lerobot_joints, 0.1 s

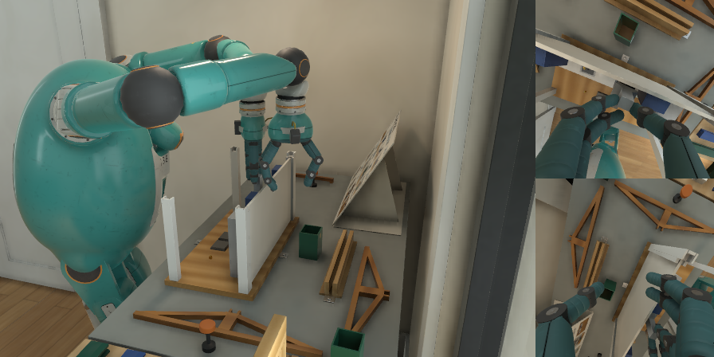R joints 90 82 -71 103 -77 92 42, 438 -323 242, 0 0 -100, -100 -1 0, 57, tips 0 -37 145, 12 37 146, -12 37 146. L joints 115 6 -82 68 -72 83 -10, 373 -186 209, 0 -1 -100, -7 -100 1, 8, tips 0 14 146, 12 -15 147, -12 -8 145. Torso joints 488. Base. Camera 293 -1201 584, 10 93 -35, 99 -11 -1
{"right_j1.pos": 90.4, "right_j2.pos": 81.7, "right_j3.pos": -71.4, "right_j4.pos": 103.1, "right_j5.pos": -76.6, "right_j6.pos": 91.9, "right_j7.pos": 41.6, "right_grip.pos": 45, "right_thumb_x.pos": 0.0, "right_thumb_y.pos": -37.2, "right_thumb_z.pos": 145.0, "right_index_x.pos": 11.5, "right_index_y.pos": 36.9, "right_index_z.pos": 146.1, "right_middle_x.pos": -11.5, "right_middle_y.pos": 36.8, "right_middle_z.pos": 146.1, "left_j1.pos": 115.5, "left_j2.pos": 6.3, "left_j3.pos": -81.8, "left_j4.pos": 67.8, "left_j5.pos": -72.1, "left_j6.pos": 83.5, "left_j7.pos": -10.4, "left_grip.pos": 6, "left_thumb_x.pos": 0.0, "left_thumb_y.pos": 13.8, "left_thumb_z.pos": 145.7, "left_index_x.pos": 11.5, "left_index_y.pos": -15.2, "left_index_z.pos": 147.2, "left_middle_x.pos": -11.5, "left_middle_y.pos": -7.7, "left_middle_z.pos": 145.4, "t1.pos": 487.6, "forward.pos": 0.0, "left.pos": 0.0, "turn_left.pos": 0.0}

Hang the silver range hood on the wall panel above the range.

{"right_j1.pos": 90.4, "right_j2.pos": 81.7, "right_j3.pos": -71.4, "right_j4.pos": 103.1, "right_j5.pos": -76.6, "right_j6.pos": 91.9, "right_j7.pos": 41.5, "right_grip.pos": 45, "right_thumb_x.pos": 0.0, "right_thumb_y.pos": -36.7, "right_thumb_z.pos": 145.0, "right_index_x.pos": 11.5, "right_index_y.pos": 36.4, "right_index_z.pos": 146.1, "right_middle_x.pos": -11.5, "right_middle_y.pos": 36.4, "right_middle_z.pos": 146.1, "left_j1.pos": 115.7, "left_j2.pos": 4.7, "left_j3.pos": -82.3, "left_j4.pos": 65.2, "left_j5.pos": -72.3, "left_j6.pos": 83.8, "left_j7.pos": -10.0, "left_grip.pos": 0, "left_thumb_x.pos": 0.0, "left_thumb_y.pos": 9.9, "left_thumb_z.pos": 144.3, "left_index_x.pos": 11.5, "left_index_y.pos": -8.3, "left_index_z.pos": 145.1, "left_middle_x.pos": -11.5, "left_middle_y.pos": -7.2, "left_middle_z.pos": 145.6, "t1.pos": 487.6, "forward.pos": 0.0, "left.pos": 0.0, "turn_left.pos": 0.0}
